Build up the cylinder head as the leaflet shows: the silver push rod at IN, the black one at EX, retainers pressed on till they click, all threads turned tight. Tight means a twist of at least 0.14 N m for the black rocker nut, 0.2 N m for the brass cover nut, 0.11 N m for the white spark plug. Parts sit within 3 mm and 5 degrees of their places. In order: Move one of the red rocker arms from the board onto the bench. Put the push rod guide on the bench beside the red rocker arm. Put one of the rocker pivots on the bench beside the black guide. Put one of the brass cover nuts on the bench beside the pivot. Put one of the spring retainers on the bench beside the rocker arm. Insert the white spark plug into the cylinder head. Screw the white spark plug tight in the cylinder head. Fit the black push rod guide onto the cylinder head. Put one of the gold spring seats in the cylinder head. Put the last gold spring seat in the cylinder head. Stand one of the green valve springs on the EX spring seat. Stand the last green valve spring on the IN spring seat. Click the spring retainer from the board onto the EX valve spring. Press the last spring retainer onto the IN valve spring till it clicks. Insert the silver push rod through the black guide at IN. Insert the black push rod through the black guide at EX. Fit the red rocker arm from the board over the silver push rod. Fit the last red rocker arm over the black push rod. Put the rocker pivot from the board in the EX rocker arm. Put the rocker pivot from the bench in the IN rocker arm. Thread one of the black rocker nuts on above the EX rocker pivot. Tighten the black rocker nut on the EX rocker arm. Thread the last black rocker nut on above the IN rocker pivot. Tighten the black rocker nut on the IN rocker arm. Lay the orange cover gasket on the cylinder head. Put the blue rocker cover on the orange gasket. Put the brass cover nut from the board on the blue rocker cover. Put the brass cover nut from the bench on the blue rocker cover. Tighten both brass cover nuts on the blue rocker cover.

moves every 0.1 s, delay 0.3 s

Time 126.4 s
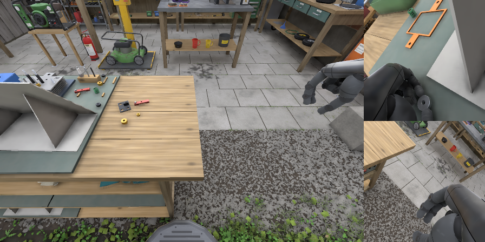C549 R582562318500600500474500597020t515530624i524564625m507564625r490540566l479539559e636547241 L306622309500600500587500450011t517472606i518436607m506456574r490460566l478461559e362555228 E500545

L500499500t501485494i502514494m500500497r500500497l501499497
Lm500500497r500500497
L500499501i503515493m500500497r500500497l500500498
Lm500500497r500500497l500500498
hold
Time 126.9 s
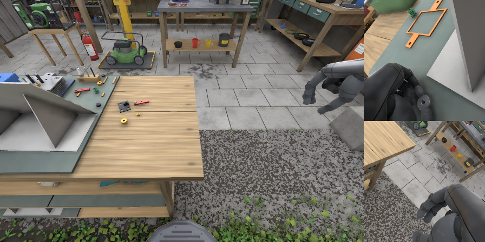C549 R582562318500600500474500597020t515530624i524564625m507564625r490540566l479539559e636547241 L306621309500600500587500450009t517471606i518437607m506456569r490460561l479460555e362555228 E500545

Lm500500497r500499498l500499498
L501499501
L501496500
L501490500m500499498r499499499l500499499
L501479501
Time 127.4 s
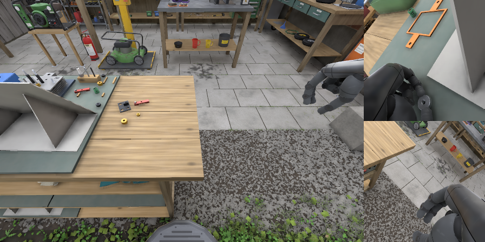C549 R582562318500600500474500597020t515530624i524564625m507564625r490540566l479539559e636547241 L306621309500600500587500450009t517471607i518437608m506456564r491459557l479459552e362555228 E500545

L501470501
L505463501t502485492r500498499
L511462501500501500500e501503492
L524468501500502500500e501504489
L538477502500503500500e502504486
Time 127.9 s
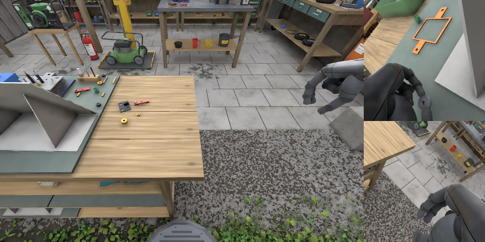C549 R582562318500600500474500597020t515530624i524564625m507564625r490540566l479539559e636547241 L306610309500600500587500450009t517471607i518437608m506455562r490458556l478458551e362555226 E500545

L551484502500504500500e501503484
L560490502500505500500e501504486
L564493503500505499500e502503489
L565494503499505499500e501502494
L565495503499505499500e500500499
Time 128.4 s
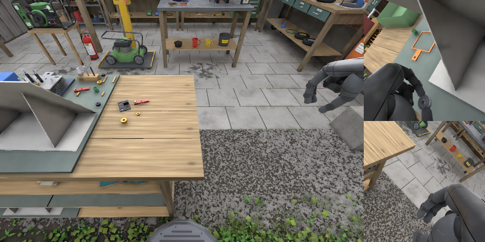C549 R582562318500600500474500597020t515530624i524564625m507564625r490540566l479539559e636547242 L327598309499600500584501445009t518470607i518437608m506455562r490457556l478458551e363556218 E500545

L564495503499505499500e499499504
L564494503500505499500e500498509
L565494503500505499500e499496515
L565495503499505499500e497495521
L565495502499505499500
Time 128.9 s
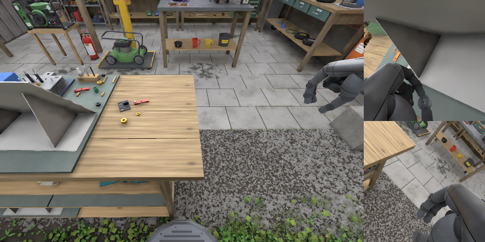C549 R582562318500600500474500597020t515530624i524564625m507564625r490540566l479539559e636547242 L360595310499600500579501438009t518470607i518437608m506455562r490457556l478458551e363556218 E500545

L563495503499505499500
L563494503499505499500
L563495503499505499500
L562495505500505499500e507485557
L558494512500505500500e513482562
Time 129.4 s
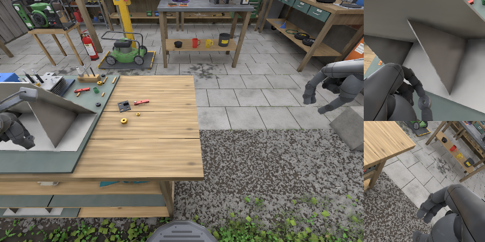C549 R582562318500600500474500597020t515530624i524564625m507564625r490540566l479539559e636547241 L394592311500600500573500431009t518470607i518437608m506455562r490457556l478458551e361553234 E500545

L553493521500505500500e520481565
L547494533499504499500e525484563
L542494543499505499500e530485556
L538494548500505499500e532488550
L537494550500505500500e534490546
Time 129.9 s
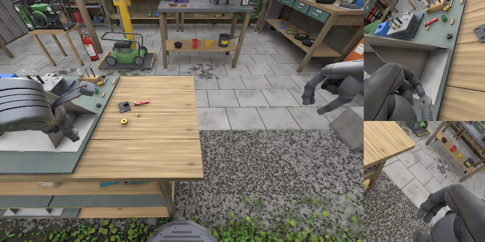C549 R582563318500600500474500597020t515530624i524564625m507564625r490540566l479539559e636547241 L421590318499600500567501426009t518470607i518437608m506455562r490457556l478458551e367547259 E500545

L537494550500505500500e535492542
L537493550501505500500e537494537
L536493549501505499500e537497533
L536494550501505499500e540497531
L536494550501505500500e542497528
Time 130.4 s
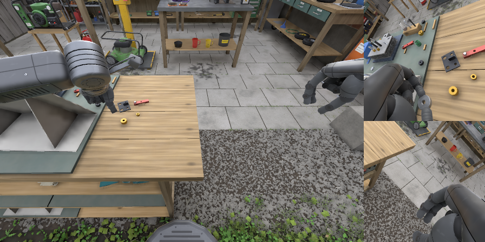C549 R582562318500600500474500597020t515530624i524564625m507564625r490540566l479539559e636547241 L443586345499600499560500420009t518470607i518437608m506455562r490457556l478458551e388539289 E500545

L536494550501505500500e545498526
L533496547501505499500e544499522
L528502541501504500500
L520513531502503500500
L511526519
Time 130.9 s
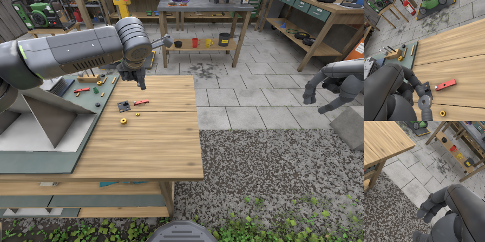C549 R582562318500600499474500597020t515530624i524564625m507564625r490540566l479539559e636547241 L463584371500600498553499415009t518470607i518437608m506455562r490457556l478458551e411537304 E500545

L503537509
L499542502
L498544499e499520501
L498543499
L499539499
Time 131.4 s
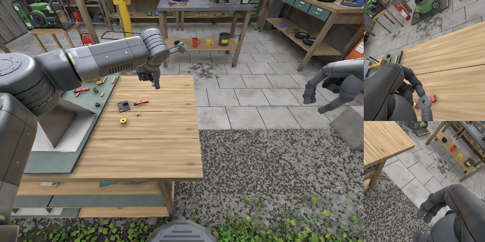C549 R582562318500600500474500597020t515530624i524564625m507564625r490540566l479539559e635547241 L470596381500600500551500414009t518470607i518437608m506455562r490457556l478458551e420543308 E500545

L499534499
L499526499
L499520499
L499516499
L499511499
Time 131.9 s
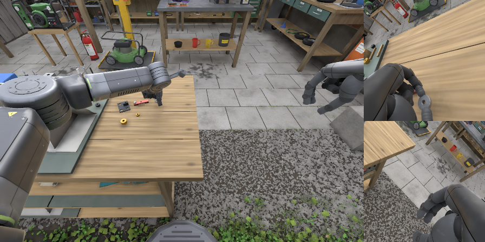C549 R582563318500600499474500597020t515530624i524564625m507564625r490540566l479539559e635547241 L469618381500600500551500414009t518470607i518437608m506455562r490457556l478458551e421556309 E500545

L499507499
L499503499
hold
L499501499
hold
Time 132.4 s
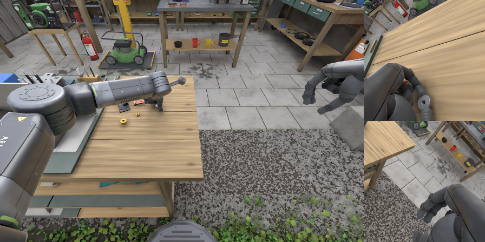C549 R582563318500600500474500597020t515530624i524564625m507564625r490540566l479539559e635547241 L469624381500600500550500414009t518470607i518437608m506455562r490457556l478458551e422560309 E500545

hold
Lt501492497i501508497
Lt501500500i500501500
Lt500501500i500499500
Lt500502500i500498500
Lt500503500i500497500
Lt500503500i500497500
Lt499506500i499493500m500501504r500502504l500501503
Li498493501m500501506r500501503
Lt499505500i498494501m500499507r500502507l501502506
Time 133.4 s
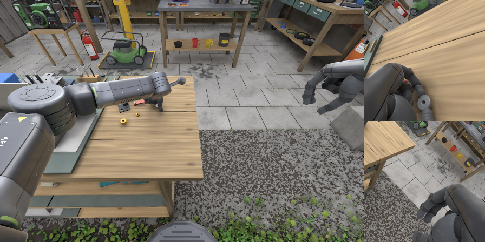C549 R582563318500600499474500597020t515530624i524564625m507564625r490540566l479539559e635547241 L469624381500600500550500414012t518472606i519435607m506455562r490457556l478458551e422560309 E500545

Li498496501m500500506
L499498499t500500501i499498501m500500506r500501506l501501505
L498495499t500495499i500504499m500501503r500500502l500500502
L498487499t501489497i502511497m500500499r500500499l500500499e498490500
L499476499t501484495i502515494m500500497r500500497e498484500
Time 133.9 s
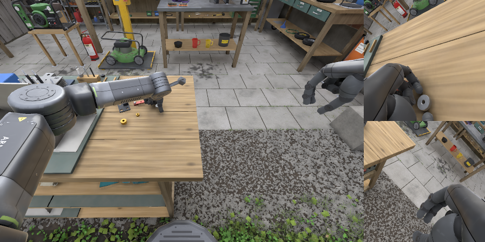C549 R582563318500600500474500597020t515530624i524564625m507564625r490540566l479539559e635547241 L470624381500600500550500414021t517479606i517429607m506456571r490459563l479461557e422560309 E500545

L497466496500501500500t500502501i499497502m500500502r500500502l500500501
L493459491500503500500m500500502r500500502
L486459483500506500500m500500502
L478459475499509500500m500500501r500500501
L472460468499511500500e455478478
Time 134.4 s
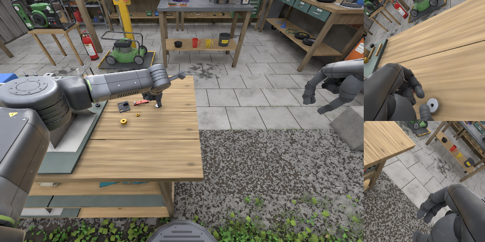C549 R582563318500600500474500597020t515530624i524564625m507564625r490540566l479539559e635547241 L469613380500600500550500413008t517470605i518436606m506457573r490460565l478461558e418552308 E500545

L468460463500512500500e452478472
L468461461500513499500e452483467
L468461461499513499500e455485464
L468461462499513500500
L468462462499513500500
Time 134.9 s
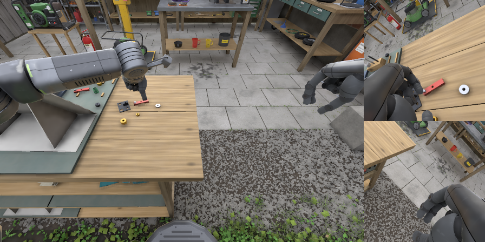C549 R582562318500600499474500597020t515530624i524564625m507564625r490540566l479539559e636547241 L456592365500600501533501406017t517476606i517430608m506456574r490460566l478461559e395541295 E500545

L468461462499514500500
L468461462499514500500
L468461462499513500500
L468461461499513500500
L468461462499513500500
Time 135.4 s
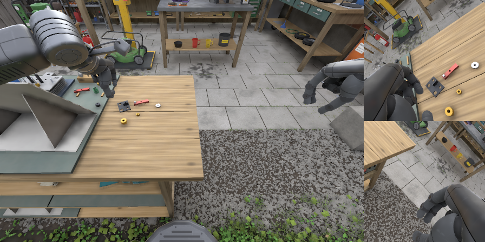C549 R582562318500600500474500597020t515530624i524564625m507564625r490540566l479539559e636547241 L440572345500600500509500400017t517476606i517430608m506456574r490460566l478461559e376538274 E500545

L468461463500513500500
L469463465500513500500
L473467468499512500500
L480475476499509500500
L487483485499506500500
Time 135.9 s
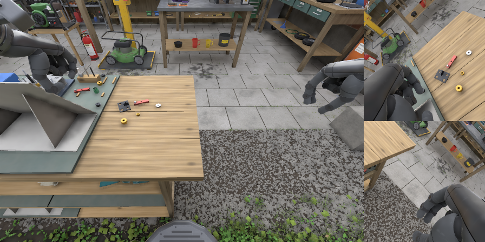C549 R582562318500600500474500597020t515530624i524564625m507564625r490540566l479539559e636547241 L425554327500600501488501401017t517476606i517430608m506456574r490460566l478461559e367539257 E500545

L493492494
hold
L500499501
hold
hold
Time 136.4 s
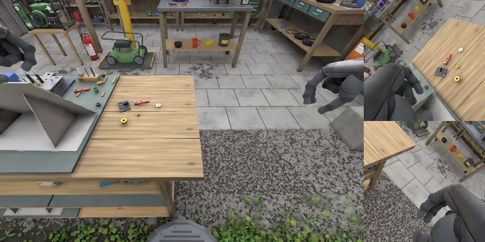C549 R582562318500600500474500597020t515530624i524564625m507564625r490540566l479539559e636547241 L416542316500600500474500403017t517476606i517430608m506456574r490460566l478461559e364541249 E500545

hold
hold
L499500500
hold
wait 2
B497497500
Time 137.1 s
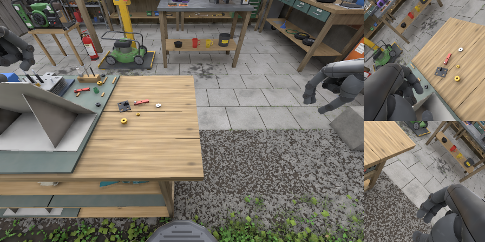C549 R582562318500600500474500597020t515530624i524564625m507564625r490540566l479539559e636547241 L415542315500600500474500403017t517476606i517430608m506456574r490460566l478461559e364541249 E500545

B489488500
B478476501
B469467501
B466464501
B469467500
B477476501
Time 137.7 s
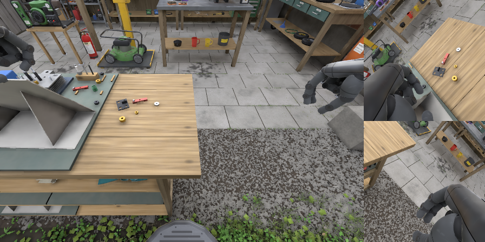C549 R583562317500600499474501596020t515530624i524564625m507564625r490540566l479539559e640547237 L416543315500600499474499403017t517476606i517430608m506456574r490460566l478461559e369541245 E500545

B489488501
B499497503
B502497508
B501492515
B500486522
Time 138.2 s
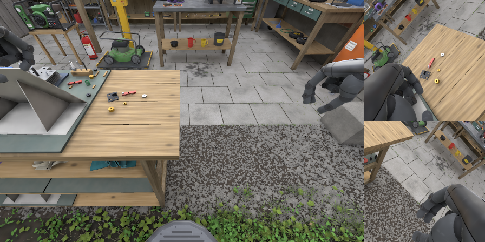C548 R581562319499600500474500597020t515530624i524564625m507564625r490540566l479539559e634546245 L414542316499600501474500403017t517476606i517430608m506456574r490460566l478461559e362541250 E500545

B500481529
B500477536
B501474541
B501470547
B502467554
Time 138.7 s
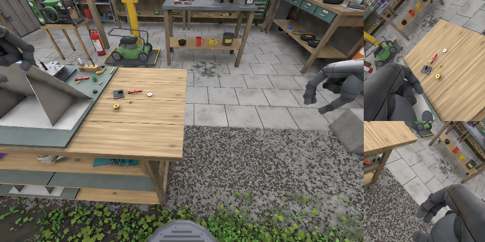C549 R583562318500600500474500597020t515530624i524564625m507564625r490540566l479539559e637547243 L416542316500600500474500403017t517476606i517430608m506456574r490460566l478461559e366541247 E500545

B502464559
B502461563
B502458568
B503455572
B504453575
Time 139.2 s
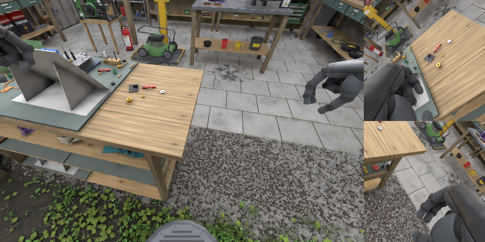C549 R582562318500600500474500597020t515530624i524564625m507564625r490540566l479539559e638547245 L416543315500600500474500403017t517476606i517430608m506456574r490460566l478461559e366541245 E500545

B504451579
B504451580
B504449583
B504448584
B504447585
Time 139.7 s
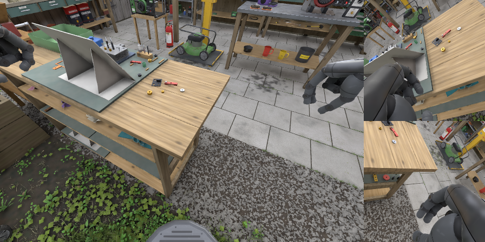C549 R582562318500600500474500597020t515530624i524564625m507564625r490540566l479539559e636547242 L415542316500600500474500403017t517476606i517430608m506456574r490460566l478461559e364541249 E500545

B504447585
B504448585
B504449583
B504449582
B504450580
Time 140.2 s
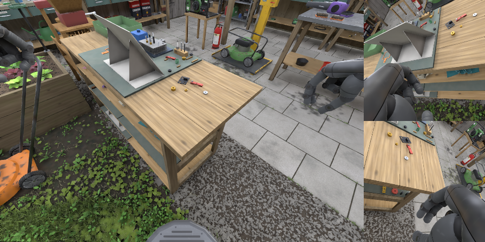C549 R582562318500600500474500597020t515530624i524564625m507564625r490540566l479539559e636547242 L415542316500600500474500403017t517476606i517430608m506456574r490460566l478461559e364541249 E500545

B503453576
B503455574
B503457570
B503459565
B502462561
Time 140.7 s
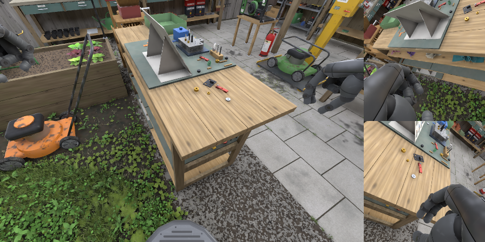C549 R582562318500600500474500597020t515530624i524564625m507564625r490540566l479539559e637547245 L415542316500600500474500403017t517476606i517430608m506456574r490460566l478461559e366541245 E500545

B502466556
B501469550
B501473543
B501477537
B501481532
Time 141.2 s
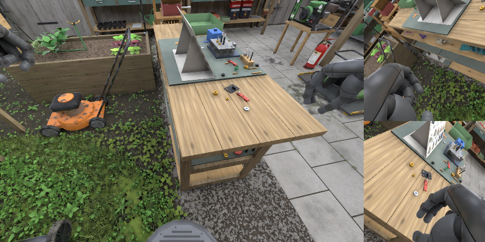C549 R582562318500600500474500597020t515530624i524564625m507564625r490540566l479539559e637547244 L415542315500600500474500403017t517476606i517430608m506456574r490460566l478461559e365541246 E500545

B500485525
B500489518
B500493511
B500496505
B500496501
